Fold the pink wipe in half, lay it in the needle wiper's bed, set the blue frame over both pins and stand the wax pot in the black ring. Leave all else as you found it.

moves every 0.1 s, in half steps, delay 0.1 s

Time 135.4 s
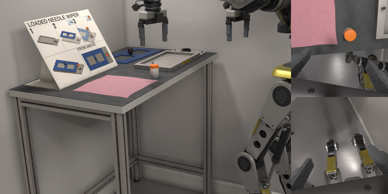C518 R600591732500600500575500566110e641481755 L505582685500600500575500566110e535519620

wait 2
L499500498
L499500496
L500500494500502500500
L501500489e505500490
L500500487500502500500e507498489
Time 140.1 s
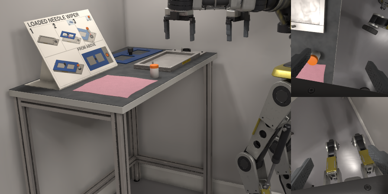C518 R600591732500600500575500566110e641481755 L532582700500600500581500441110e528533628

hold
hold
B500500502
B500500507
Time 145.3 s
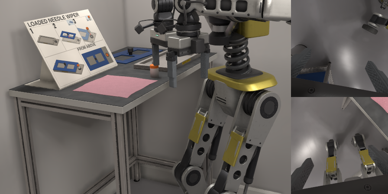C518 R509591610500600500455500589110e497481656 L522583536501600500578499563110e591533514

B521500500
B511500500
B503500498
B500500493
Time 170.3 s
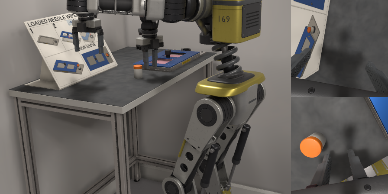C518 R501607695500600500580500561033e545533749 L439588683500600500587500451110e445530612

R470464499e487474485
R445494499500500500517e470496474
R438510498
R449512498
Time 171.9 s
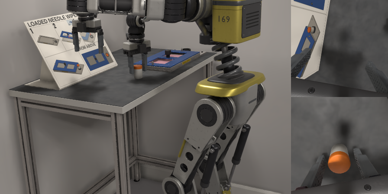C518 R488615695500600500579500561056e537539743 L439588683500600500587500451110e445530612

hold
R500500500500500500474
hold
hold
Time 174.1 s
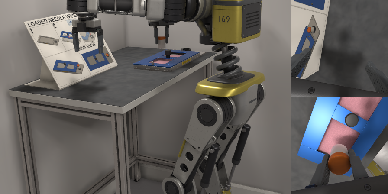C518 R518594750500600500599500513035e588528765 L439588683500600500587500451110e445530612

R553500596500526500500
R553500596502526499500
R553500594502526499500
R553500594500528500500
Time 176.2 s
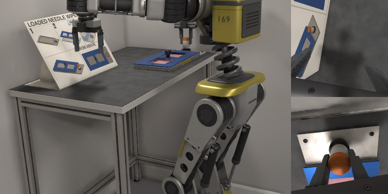C518 R548610805500600500592500461035e605537764 L439588683500600500587500451110e445530612

R500522500
R500514500
hold
hold
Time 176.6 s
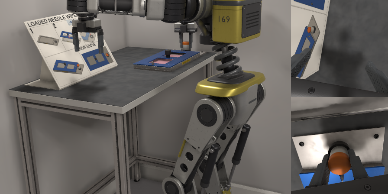C518 R548613805500600500592500461035e605538765 L439588683500600500587500451110e445530612

R500502500500500500521
hold
hold
hold
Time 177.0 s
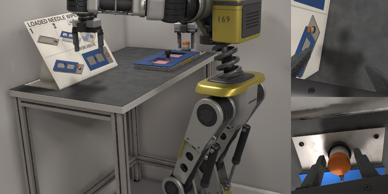C518 R548614805500600500592500461056e605538765 L439588683500600500587500451110e445530612

R500486500
R500462500
R499440496500500500507
R496428493
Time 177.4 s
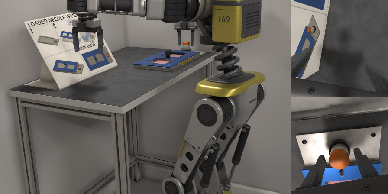C518 R548608805500600500592500461056e605537764 L439588683500600500587500451110e445530612

R489428479500500500514
R475436458e504476499
R466448442500500500521e501474497
R460458431
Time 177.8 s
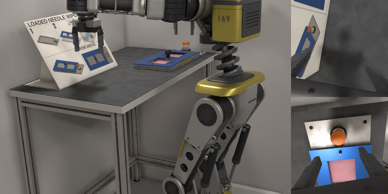C518 R544593798500600501592500461090e608532764 L439588683500600500587500451110e445530612

R462466430497500499514
R465470440
R476482460500500500500
R490492482
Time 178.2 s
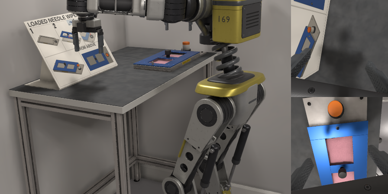C518 R536586784500600501592500461110e606528764 L439588683500600500587500451110e445530612

hold
hold
hold
hold
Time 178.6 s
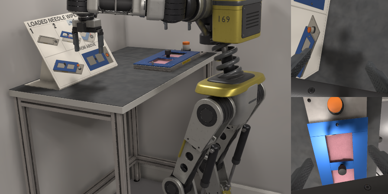C518 R536585783500600500592500461110e606528764 L439588683500600500587500451110e445530612

hold
hold
hold
hold
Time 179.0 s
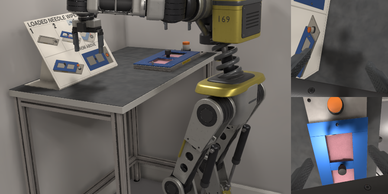C518 R536586783500600500592500461110e606528764 L439588683500600500587500451110e445530612

hold
hold
hold
hold
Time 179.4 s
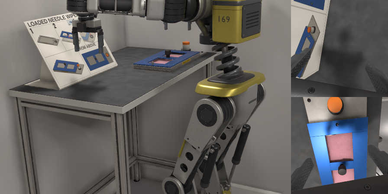C518 R536586783500600500592500461110e606528764 L439588683500600500587500451110e445530612

done
